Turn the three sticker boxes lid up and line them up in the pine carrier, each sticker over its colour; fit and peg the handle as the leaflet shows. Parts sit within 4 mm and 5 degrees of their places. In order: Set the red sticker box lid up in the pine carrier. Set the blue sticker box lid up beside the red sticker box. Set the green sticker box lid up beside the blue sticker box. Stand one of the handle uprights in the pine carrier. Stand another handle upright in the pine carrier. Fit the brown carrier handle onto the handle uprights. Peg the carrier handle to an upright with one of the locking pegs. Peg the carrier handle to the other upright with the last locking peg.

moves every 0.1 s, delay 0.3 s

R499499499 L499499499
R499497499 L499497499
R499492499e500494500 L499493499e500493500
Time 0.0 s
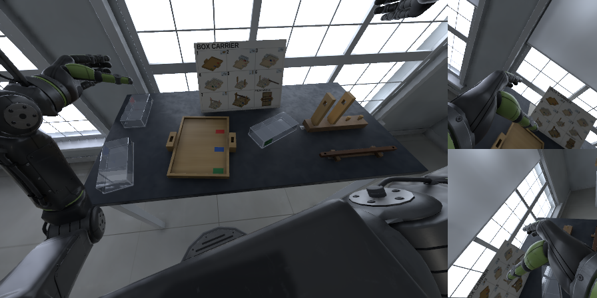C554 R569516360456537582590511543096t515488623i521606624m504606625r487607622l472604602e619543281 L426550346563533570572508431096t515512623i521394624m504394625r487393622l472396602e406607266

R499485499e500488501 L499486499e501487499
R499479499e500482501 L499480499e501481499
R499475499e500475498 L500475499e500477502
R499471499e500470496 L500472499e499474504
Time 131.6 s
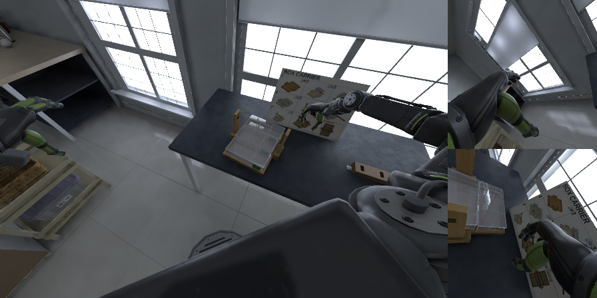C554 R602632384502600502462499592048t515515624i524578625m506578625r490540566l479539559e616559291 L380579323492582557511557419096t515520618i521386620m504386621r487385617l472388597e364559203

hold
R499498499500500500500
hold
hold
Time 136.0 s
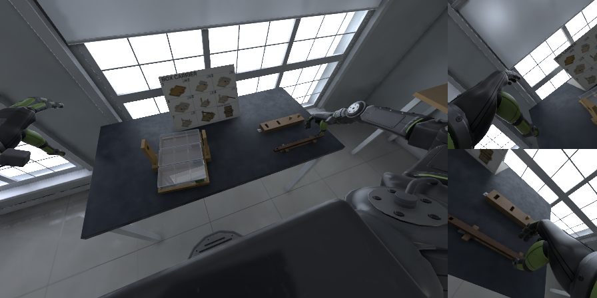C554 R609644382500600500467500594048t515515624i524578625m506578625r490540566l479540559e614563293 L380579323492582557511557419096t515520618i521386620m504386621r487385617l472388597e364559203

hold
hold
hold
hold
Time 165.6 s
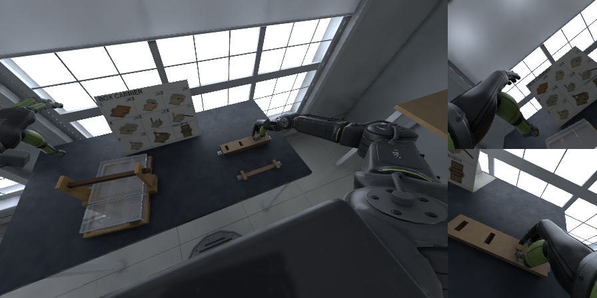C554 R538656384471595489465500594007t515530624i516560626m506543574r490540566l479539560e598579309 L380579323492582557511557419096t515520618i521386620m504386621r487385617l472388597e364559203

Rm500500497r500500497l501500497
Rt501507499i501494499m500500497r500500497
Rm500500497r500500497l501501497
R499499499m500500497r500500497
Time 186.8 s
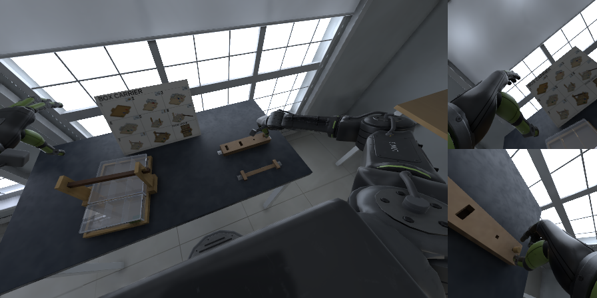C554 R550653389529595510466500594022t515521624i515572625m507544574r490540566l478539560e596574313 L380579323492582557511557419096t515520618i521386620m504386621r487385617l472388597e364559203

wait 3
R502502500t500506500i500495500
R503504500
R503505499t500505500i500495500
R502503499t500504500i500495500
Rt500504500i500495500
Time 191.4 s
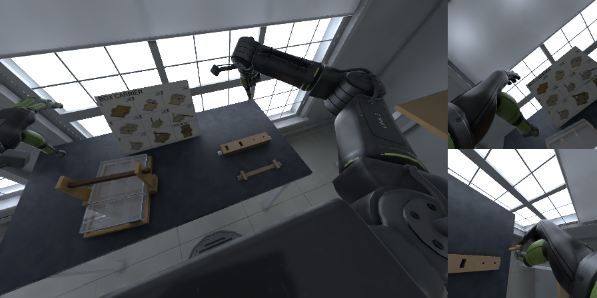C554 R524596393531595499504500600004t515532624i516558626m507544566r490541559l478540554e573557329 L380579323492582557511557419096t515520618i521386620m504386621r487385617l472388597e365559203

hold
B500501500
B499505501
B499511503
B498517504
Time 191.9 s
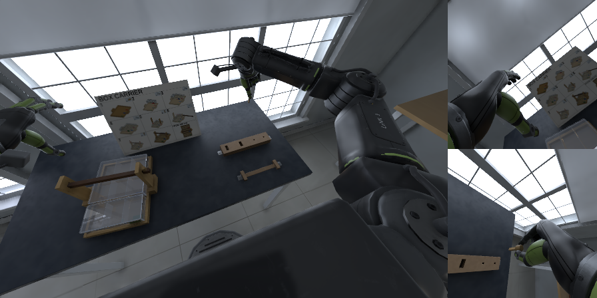C554 R524596393531595499504500600004t515532624i516558626m507544566r490541559l478540554e573557329 L380579323492582557511557419096t515520618i521386620m504386621r487385617l472388597e365559203

B497523506
B496528507
B496533508
B495538509
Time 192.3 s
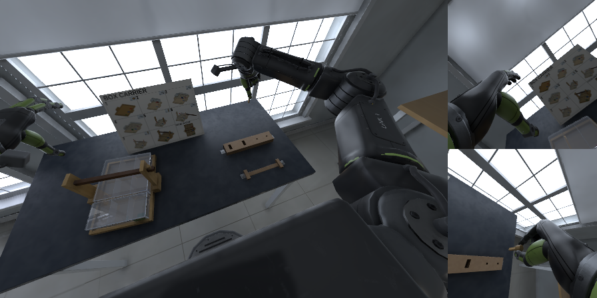C554 R524597393530595498504500600004t515532624i516558626m507544566r490541559l478540554e574557329 L380579323492582557511557419096t515520618i521386620m504386621r487385617l472388597e365559203

B494543511
B494547512
B494551513
B493555514
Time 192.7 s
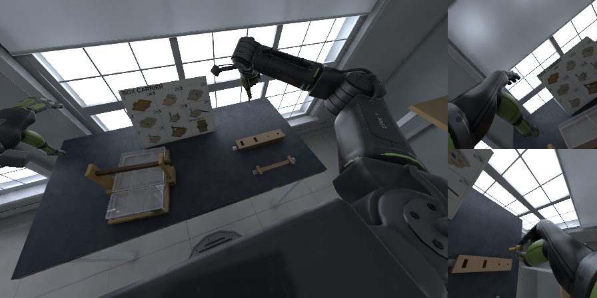C554 R524596393530595498504500600004t515532624i516558626m507544566r490541559l478540554e575557329 L380579323492582557511557419096t515520618i521386620m504386621r487385617l472388597e366559204

B492558515
B492560515
B492562515
B491564516
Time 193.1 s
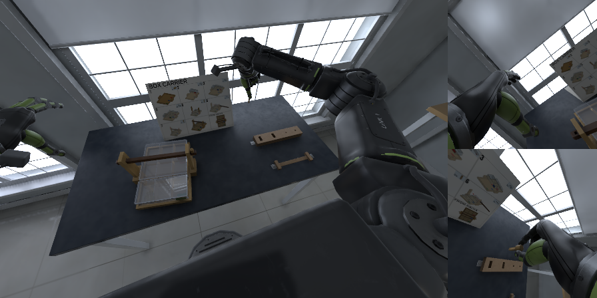C554 R524597393530595498504500600004t515532624i516558626m507544566r490541559l478540554e577557330 L380579323492582557511557419096t515520618i521386620m504386621r487385617l472388597e367559204

B491565517
B491566517
B491566516
B491565516
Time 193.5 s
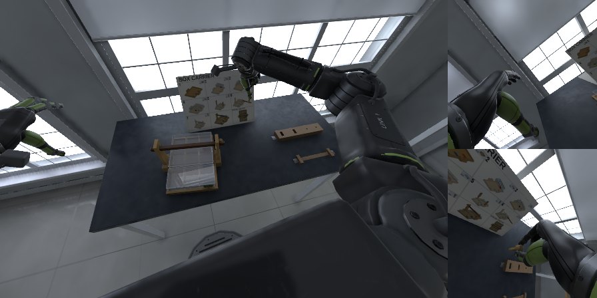C554 R524596393531595498504500600004t515532624i516558626m507544566r490541559l478540554e577557330 L380579323492582557511557419096t515520618i521386620m504386621r487385617l472388597e368559205

B491564516
B492563516
B492560515
B492558515
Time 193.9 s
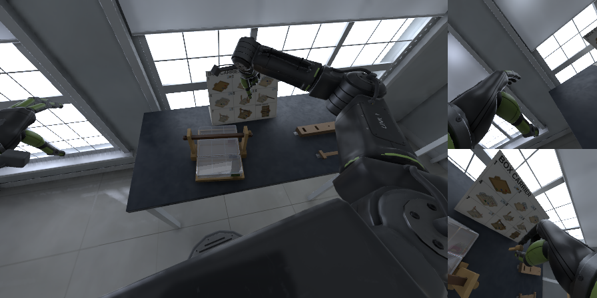C554 R524596393531595499504500600004t515532624i516558626m507544566r490541559l478540554e578557330 L380579323492582557511557419096t515520618i521386620m504386621r487385617l472388597e368559205

B493555514
B493552513
B494548512
B494544511
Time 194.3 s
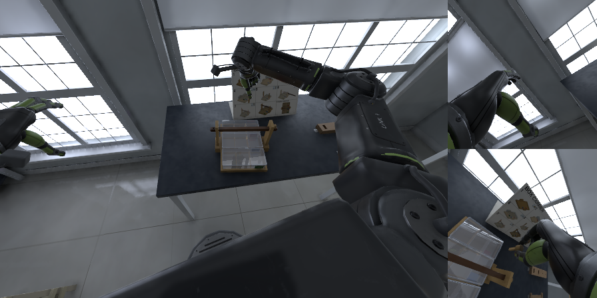C554 R524596393531595499504500600004t515532624i516558626m507544566r490541559l478540554e577557330 L380580323492582557511557419096t515520618i521386620m504386621r487385617l472388597e368559205

B495539510
B496534508
B496529507
B497524506
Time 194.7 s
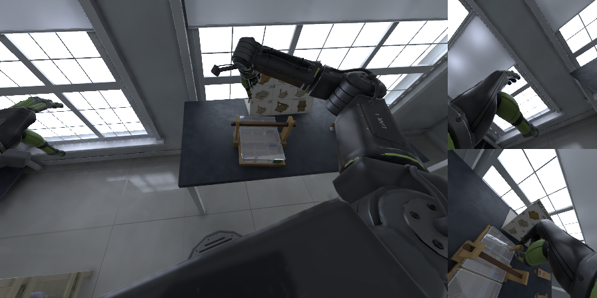C554 R524596393531595499504500600004t515532624i516558626m507544566r490541559l478540554e577557330 L380580323492582557511557419096t515520618i521386620m504386621r487385617l472388597e367559205

B498518505
B499512503
B499506502
hold
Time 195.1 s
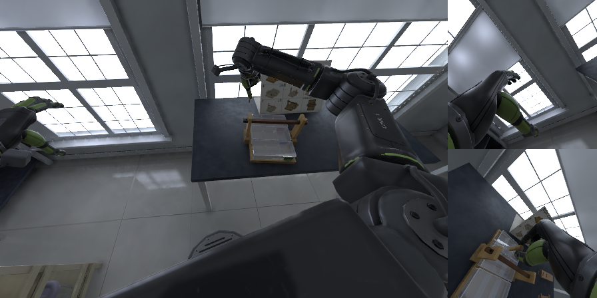C554 R524596393531595499504500600004t515532624i516558626m507544566r490541559l478540554e575557330 L380579323492582557511557419096t515520618i521386620m504386621r487385617l472388597e366559204

hold
hold
hold
hold
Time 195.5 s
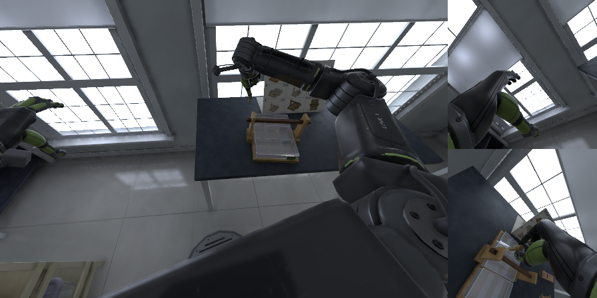C554 R524596393531595499504500600004t515532624i516558626m507544566r490541559l478540554e574557329 L380579323492582557511557419096t515520618i521386620m504386621r487385617l472388597e365559203

hold
hold
hold
R497510501
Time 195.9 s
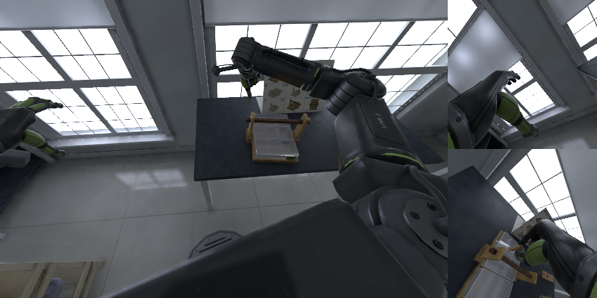C554 R524596393531595499504500600004t515532624i516558626m507544566r490541559l478540554e574557329 L380579323492582557511557419096t515520618i521386620m504386621r487385617l472388597e365559203

R493522502
R495532501
R499536500
R501535499
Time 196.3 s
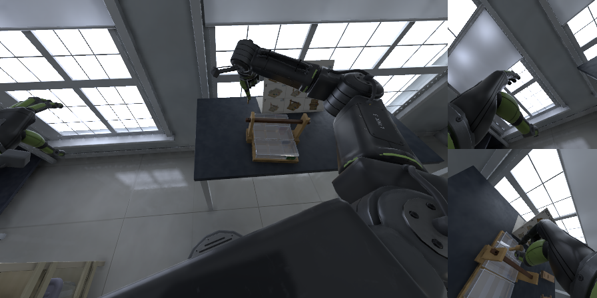C554 R523600394531595498504500600004t515532624i516558626m507544566r490541559l478540554e573558329 L380579323492582557511557419096t515520618i521386620m504386621r487385617l472388597e365559203

R501527499
R501514499
R501504499
hold
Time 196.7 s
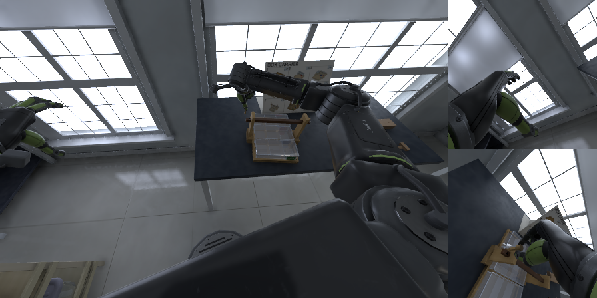C554 R522614394531595498504500600004t515532624i516558626m507544566r490541559l478540554e571565329 L380579323492582557511557419096t515520618i521386620m504386621r487385617l472388597e365559203

R501499499
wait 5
R506502499501501499500
R512506498502502498500
R514508498502502498500e506500498
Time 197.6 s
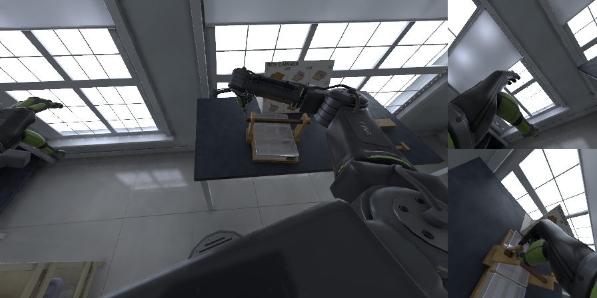C554 R522617394531595499504500600004t515532624i516558626m507544566r490541559l478540554e571567329 L380579323492582557511557419096t515520618i521386620m504386621r487385617l472388597e365559203

R513507498501501498500
R508503499
hold
hold
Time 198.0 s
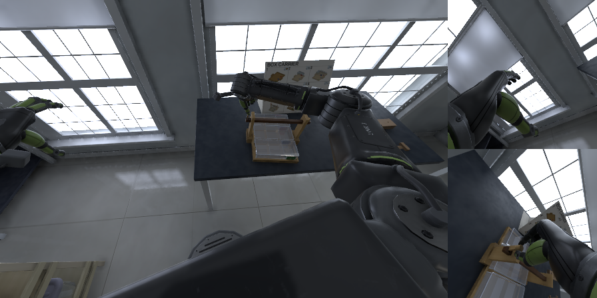C554 R526619394533594500506498600004t515532624i516558626m507544566r490541559l478540554e573567328 L380579323492582557511557419096t515520618i521386620m504386621r487385617l472388597e365559203

R501499499
Rt502507499
hold
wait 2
R501500499
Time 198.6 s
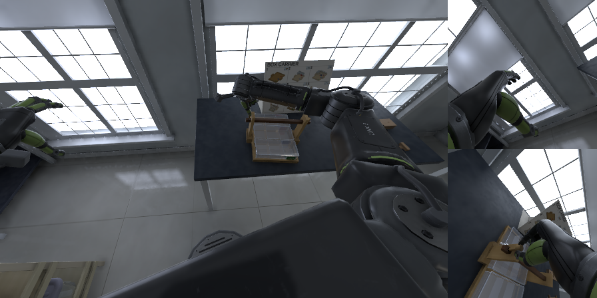C554 R527620393534594500506498600004t516532625i516558626m507544566r490541559l478540554e574567328 L380579323492582557511557419096t515520618i521386620m504386621r487385617l472388597e365559203

R501501499
R501501499501500499500
R501501500
R501501499500500500500
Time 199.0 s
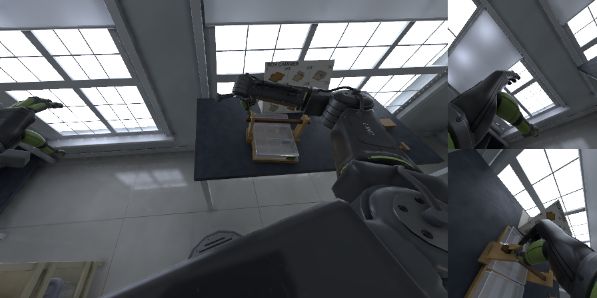C554 R527620393534594500506498600004t517532625i516558626m507544566r490541559l478540554e574567328 L380579323492582557511557419096t515520618i521386620m504386621r487385617l472388597e365559203

R501501499
R501501499t500508498
R501501499
hold
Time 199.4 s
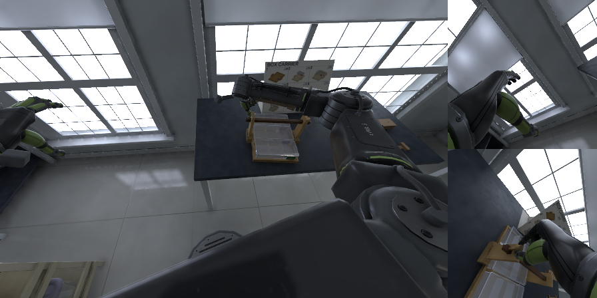C554 R527621393535594500506497600004t517532625i516558626m507544566r490541559l478540554e574568328 L380579323492582557511557419096t515520618i521386620m504386621r487385617l472388597e365559203

R501500500
hold
hold
hold
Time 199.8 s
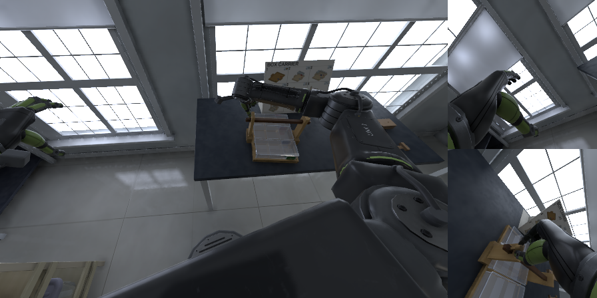C554 R527622393535594500506497600004t516532625i516559626m507544566r490541559l478540554e574568328 L380579323492582557511557419096t515520618i521386620m504386621r487385617l472388597e365559203

R500502500498500500500
R501505501496499500500
R502507500497499502500
R503508499498499505500
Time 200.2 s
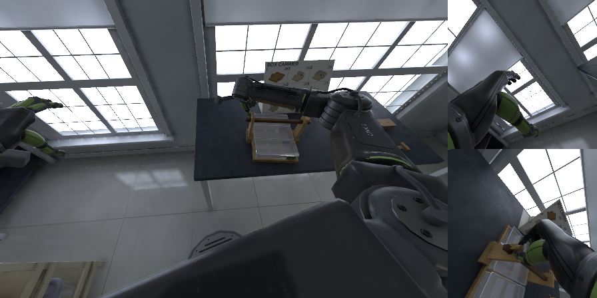C554 R528622394535594500506497600004t516532625i516559626m507544566r490541559l478540554e574568328 L380579323492582557511557419096t515520618i521386620m504386621r487385617l472388597e365559203

R504510499500500505500
R504511499500500504500
R502506499500500503500
hold
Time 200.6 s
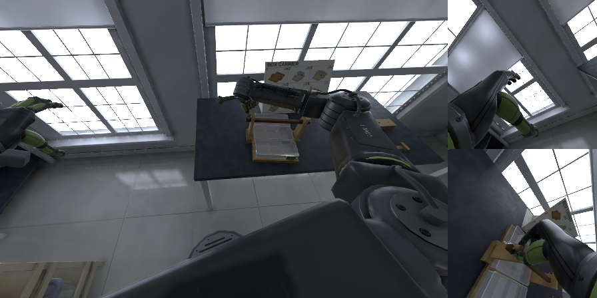C554 R528626394531595496505502600004t516532625i516559626m507544566r490541559l478540554e575570327 L380579323492582557511557419096t515520618i521386620m504386621r487385617l472388597e365559203

hold
hold
hold
hold
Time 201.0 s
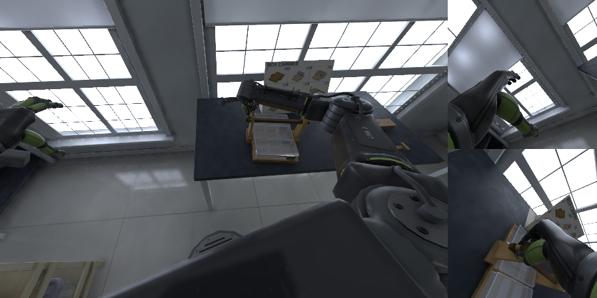C554 R528628394528596496505502600004t516532625i516558626m507544566r490541559l478540554e576570326 L380579323492582557511557419096t515520618i521386620m504386621r487385617l472388597e365559203

hold
Rt500504499i501496499
Rt499500500i500499500
Rt500498500i500502500
Rt500496500i499504500
Rt500490499i499511499m500500502r500500502l500500501
Rt500489499i500513499m500501503r500500503l501499502
R501499499t500494499i500509499m500501504r500500503l501498503
Ri500503500r500500503l501498503
Rt500501500m500499504l500500502
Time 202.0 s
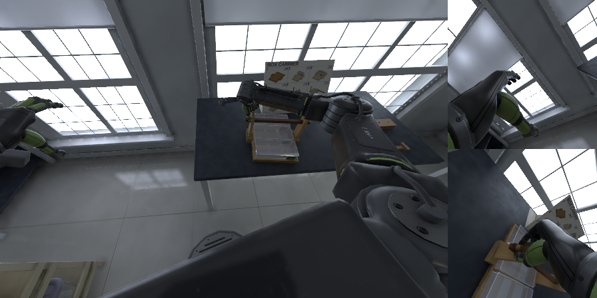C554 R528629394528596496505502600011t516527625i515563626m507544567r490541560l478540554e576571326 L380579323492582557511557419096t515520618i521386620m504386621r487385617l472388597e365559203

Rm499499504r500500502l500500502
R499495500m499500502
R496489500m500500501r500499502l500500501
R494480498501499500500l500501501
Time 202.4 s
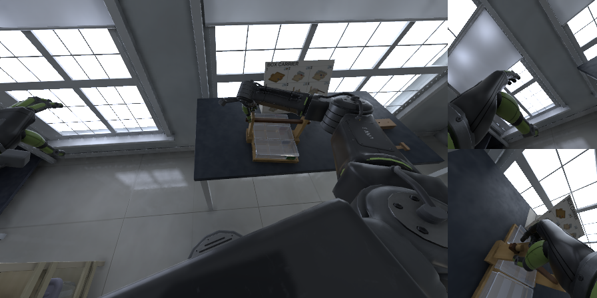C554 R528629394528596496505502600022t516521624i515572625m507545571r490541564l479538557e576571326 L380579323492582557511557419096t515520618i521386620m504386621r487385617l472388597e365559203

R493472496502497501500
R495466491505494504500
R500462485508491507500e528486489
R504460481510488508500e536485483
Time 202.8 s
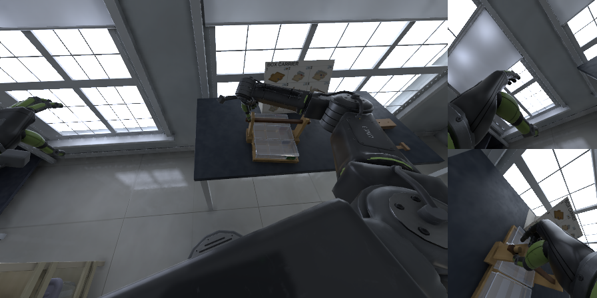C554 R527625394528596497505502600021t516522624i515572625m506544574r490540566l479539559e575569327 L380579323492582557511557419096t515520618i521386620m504386621r487385617l472388597e365559203

R505459480510487509500e536487480
R505460480510487509500e534489478
R504460480511487509500
R504460480511487509500
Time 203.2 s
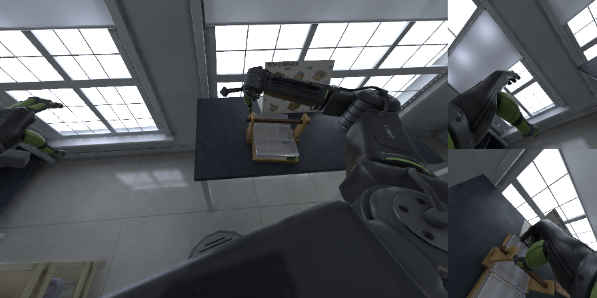C554 R525609389519598511492490599021t516522624i515572625m507544574r490540566l479539559e586564322 L380579323492582557511557419096t515520618i521386620m504386621r487385617l472388597e365559203

R504460481510487509500
R503464483509488508500
R503471486508490506500
R502481490505494504500
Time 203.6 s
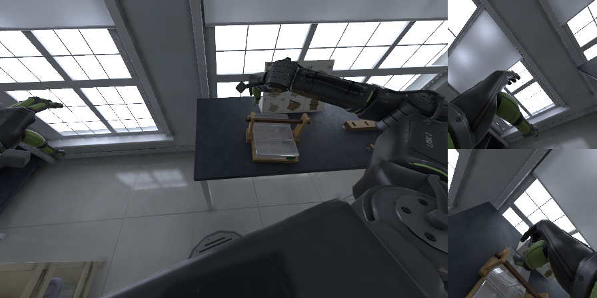C554 R526592381503596529475472593021t516522624i515572625m507544574r490540566l479539559e601559312 L380579323492582557511557419096t515520618i521386620m504386621r487385617l472388597e364559203

R501491496502497502500
hold
hold
hold
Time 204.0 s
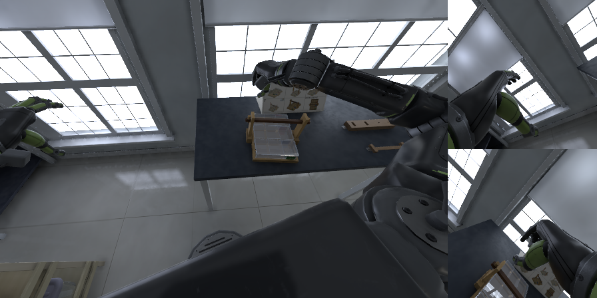C554 R526579376489591540466459585021t516522624i515572625m507544574r490540566l479539559e609557303 L380579323492582557511557419096t515520618i521386620m504386621r487385617l472388597e364559203

hold
hold
hold
hold
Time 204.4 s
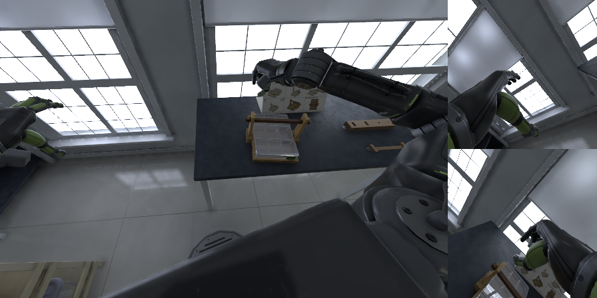C554 R526579376489591540465459584021t516522624i515572625m507544574r490540566l479539559e609557303 L380579323492582557511557419096t515520618i521386620m504386621r487385617l472388597e364559203

hold
hold
hold
hold
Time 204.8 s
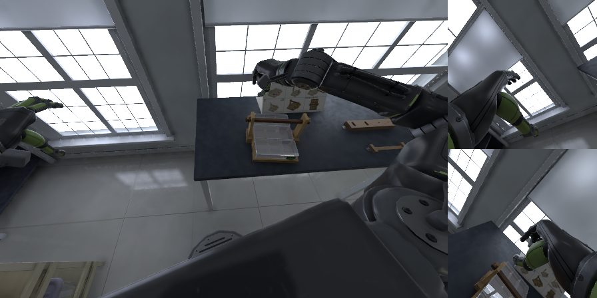C554 R526579376489591540465459584021t516522624i515572625m507544574r490540566l479539559e609557303 L380579323492582557511557419096t515520618i521386620m504386621r487385617l472388597e364559203

hold
hold
hold
hold
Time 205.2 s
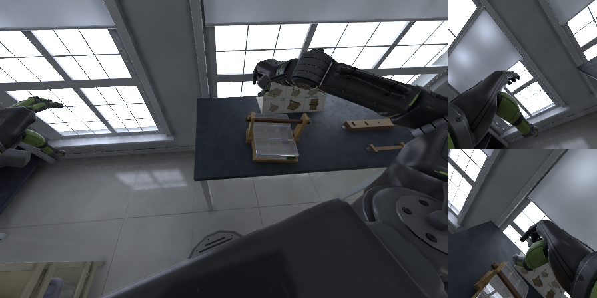C554 R526579376489591540465459584021t516522624i515572625m507544574r490540566l479539559e609557303 L380579323492582557511557419096t515520618i521386620m504386621r487385617l472388597e364559203

done
